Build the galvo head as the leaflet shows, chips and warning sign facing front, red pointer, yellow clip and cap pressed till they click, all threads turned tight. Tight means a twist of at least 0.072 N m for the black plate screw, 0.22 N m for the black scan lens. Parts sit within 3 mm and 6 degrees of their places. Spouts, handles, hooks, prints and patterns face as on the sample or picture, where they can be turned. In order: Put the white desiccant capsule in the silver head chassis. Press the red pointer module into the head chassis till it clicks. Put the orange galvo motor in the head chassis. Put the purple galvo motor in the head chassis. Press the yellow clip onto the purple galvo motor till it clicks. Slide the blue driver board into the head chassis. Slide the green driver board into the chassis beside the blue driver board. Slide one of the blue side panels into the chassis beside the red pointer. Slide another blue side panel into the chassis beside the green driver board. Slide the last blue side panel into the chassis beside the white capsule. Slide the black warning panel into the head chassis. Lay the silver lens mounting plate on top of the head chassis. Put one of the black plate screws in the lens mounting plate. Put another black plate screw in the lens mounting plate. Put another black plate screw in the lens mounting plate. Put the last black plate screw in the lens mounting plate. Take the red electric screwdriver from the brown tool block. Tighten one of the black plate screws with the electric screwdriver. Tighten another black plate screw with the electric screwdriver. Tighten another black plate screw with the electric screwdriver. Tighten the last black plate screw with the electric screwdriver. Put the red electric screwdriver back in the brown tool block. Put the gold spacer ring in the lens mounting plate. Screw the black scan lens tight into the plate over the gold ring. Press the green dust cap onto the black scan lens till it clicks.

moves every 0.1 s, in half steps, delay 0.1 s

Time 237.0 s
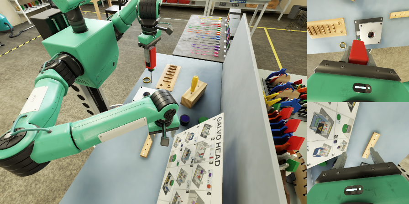C549 R510637320500600501402500481074e423581287 L504596406497600501442499419042e512535499

L605496513500504500500
L607496513
L606496511502502499500
L606496511501504497500
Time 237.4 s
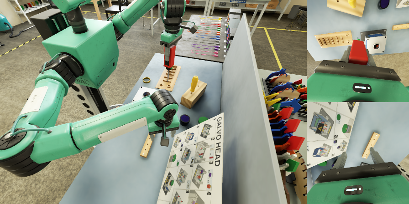C549 R510637320500600501402500481074e423581287 L531596408497600501440499420042e517542501

L606496511499504498500e516524486
L606496511500504500500e515522477
L603496509500504500500e515526471
L601498510e515528465
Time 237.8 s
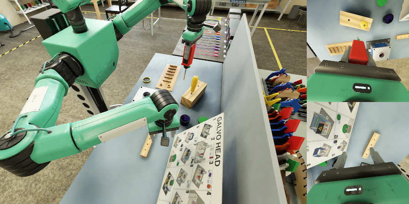C549 R510637320500600501402500481074e423581287 L554596410497600501437499422042e520547497

L595502510499502498500e515530460
L575514507499504498500e514528463
L553526506
L529538504
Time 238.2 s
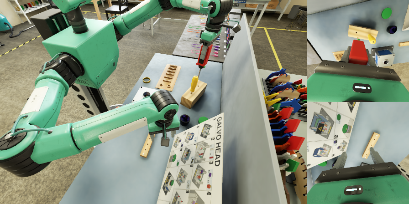C549 R510637320500600501402500481074e423581287 L569599411497600501436499423042e523552491

L510542503
L501532502
L498516501500500500500
L496506501
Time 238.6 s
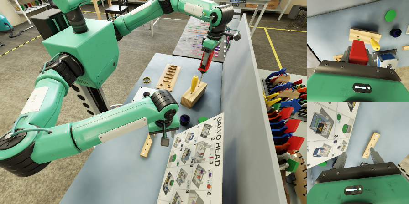C549 R510637320500600501402500481074e423581287 L570607411497600501436499423042e524556492

hold
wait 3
L498498501
L498502501
L498506501
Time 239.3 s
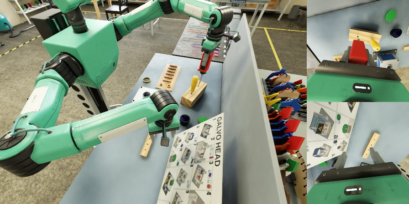C549 R510637320500600501402500481074e423581287 L570608410497600501436499423042e524556492

L499508503
L499512503
L497516503
L499516503
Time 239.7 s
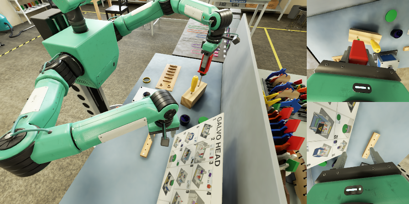C549 R510637320500600501402500481074e423581287 L570611410497600501436499423042e525558492

L499518503
L499528503
L499540503
L501542502
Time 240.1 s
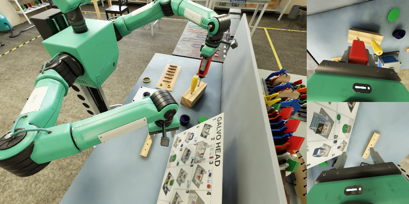C549 R510637320500600501402500481074e423581287 L570618410497600502436500423042e526561492

L501538502
L499528503
L499516503
hold
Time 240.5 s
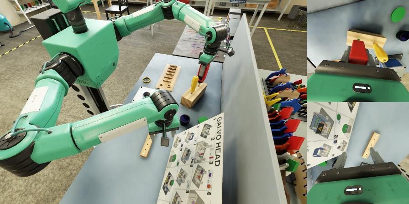C549 R510637320500600501402500481074e423581287 L570625410497600501436499423042e528564493

hold
hold
R503498509498498501500 L499498503500500500518
R513498519498496501500
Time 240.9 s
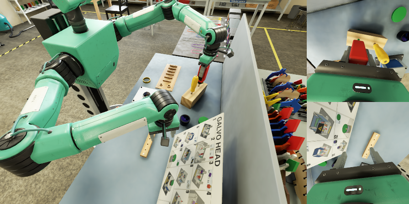C549 R511637321500600500402500480074e424581287 L570625410497600502436499423060e528564493

R527502533500494500500
R539508548499492498500 L499498503
R550514561499488498500e568498531 L499490503
R557516569500486500500e578498538 L497476503
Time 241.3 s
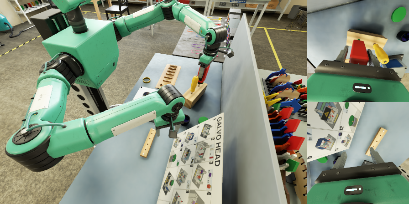C549 R521640331500600501404500473074e434581291 L570624410497600502436499423060e528564492

R561516574500486500500e582502545 L497454503
R561518576500486500500e582506549 L499438503
R561524574499486498500 L497432503
R559528570499486498500 L495434504
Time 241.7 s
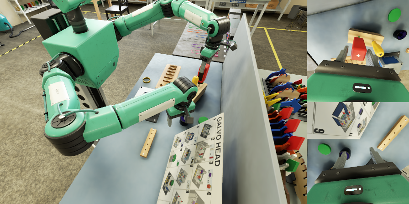C549 R533644345500600500407500464074e451582301 L570613410497600502436499423060e526559492

R551536560499488498500 L484454508
R541538549499490498500 L469474513
R527530533500492500500 L447492523499498498500e493480539
R513516519 L427504533
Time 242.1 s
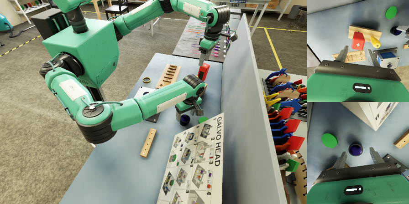C549 R542652356499600500410499457074e462586310 L564607413498600501436500423060e524554497

R503506509 L412516538500498500500
R499500503501500497500 L406528540499496503516
L410542539
L412552538500498500500e495506551
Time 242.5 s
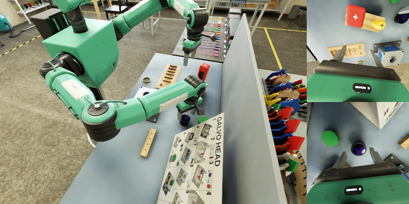C549 R543653357500600501410500456074e463587311 L543614423498600501438499421076e522552512

L416558537500498500500e494506543
L417562536
L419564536501496502500
L419562536
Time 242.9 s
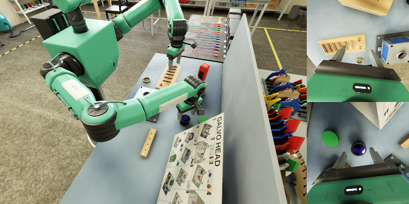C549 R543653357500600501410500456074e463587311 L528626430498600501440500420076e521554521

L419562534500498500500
L419562534498498501500e502514518
L419562536498498501500e502512516
L419562536500496500500
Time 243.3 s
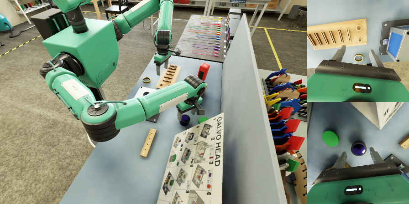C549 R543653357500600501410500456074e463587311 L508642439499600500442499419076e521557526

L419562536
L420560533
L424558532501498502500e513520489
L434550528e512516485
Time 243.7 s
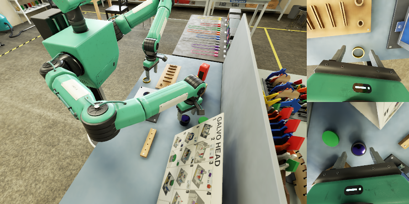C549 R543653357500600501410500456074e463587311 L493654445498600501443500418076e523561525

L452534521500498500500
L472518512
L487508505
L494502502
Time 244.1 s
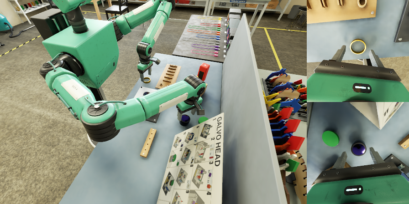C549 R543653357500600501410500456074e463587311 L486660448498600501444500417076e524563523

hold
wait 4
R497500499 L497500499
hold
R497498499
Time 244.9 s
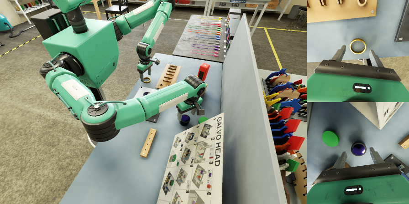C549 R543653357500600501410500456074e463587311 L486660448498600501444500417076e524563522

hold
hold
L500504500
L500510500
L500518500
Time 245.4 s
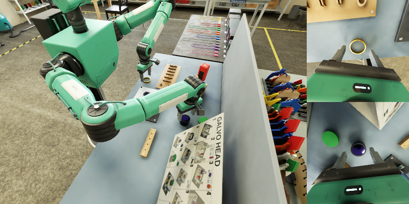C549 R543653357500600501410500456074e462587310 L487661448498600501444500417076e525564522

L502524499
L502520499
L500512500
R498498501
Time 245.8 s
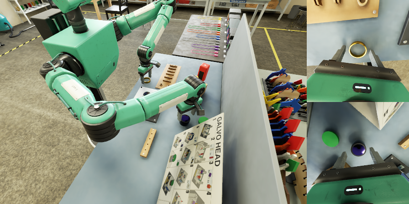C549 R543653356500600501410500456074e462587310 L487665448498600501444500417076e526567521

hold
L498500501500500500460
L498500501500500500460
L498498501500500500460
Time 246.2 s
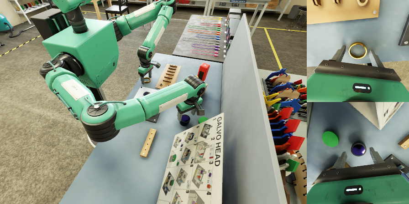C549 R543653356500600501410500456074e463587310 L487666448498600501444500417059e526567521

L498498501500500500490
L498498501500500500490
L498490501500500500490
L497478497
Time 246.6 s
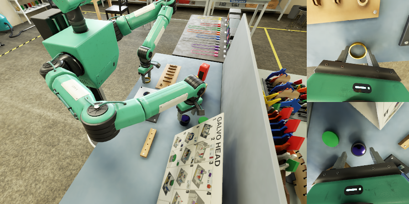C549 R543653356500600501410500456074e463587310 L487665448498600501444499417055e526567521

L499458485e493472498
L501440472499500498500e488456490
L501428455
L500426441
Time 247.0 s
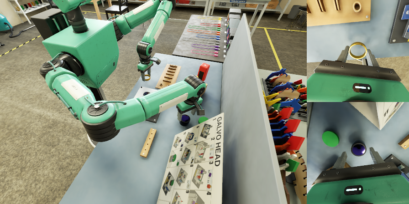C549 R543653357500600501410500456074e463587310 L487653442499600500444500417055e524559518

L502432429
L503442420
L504456411
L505468407e497484416
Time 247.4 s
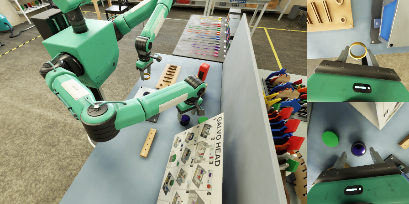C549 R543653356500600501410500456074e463587311 L488640422498600501444500417055e523552505

L504476405499500498500
L503478403
L503480403497500499500
L505482407
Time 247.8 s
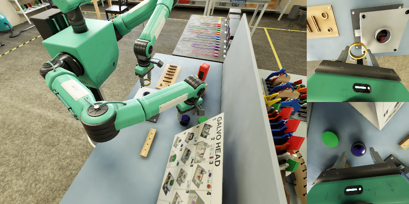C549 R543653356500600501410500456074e463587310 L489636403499600501444500417055e521551485

L504492422
L503502437
L501508457
L501506478499500498500
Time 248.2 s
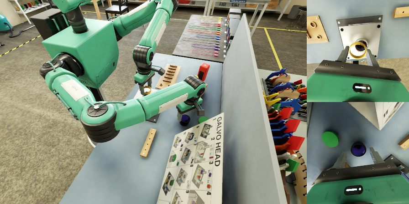C549 R543653356500600501410501456074e463587310 L490636388499600500444500417055e520553473

L500502494
hold
hold
hold
hold
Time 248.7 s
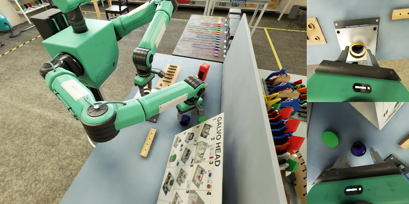C549 R543653356500600501410501456074e462587310 L490636387499600500443500417055e519553472

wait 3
L498498505
hold
L499498503
hold
hold
L498502501
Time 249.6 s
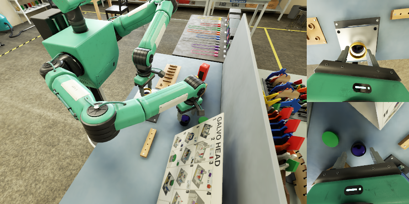C549 R543653356500600501410501456074e463587310 L490636387499600500444500417055e519553472

L498504501
L500506500
L501506502
L499506503
